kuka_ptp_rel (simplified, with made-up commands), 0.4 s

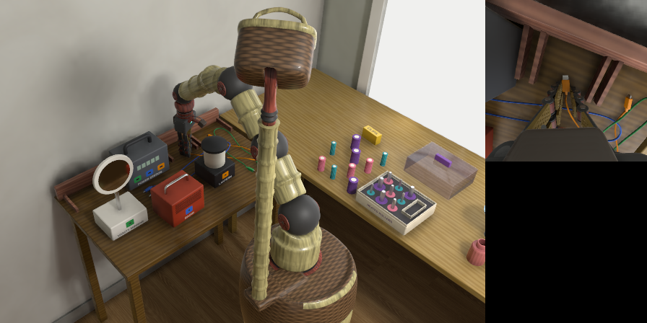R joints 1 46 -1 84 1 51 -30, 731 -11 802, 0 1 -100, 48 -88 -1, 16. Torso joints 95. Base. Camera -783 827 2221, 61 -45 -65, -58 -81 2

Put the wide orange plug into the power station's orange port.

PTP_REL {A1 -0.29, A2 -2.56, A3 0.22, A4 2.15, A5 0.25, A6 -1.03, A7 1.07}
GRIP(8.8)
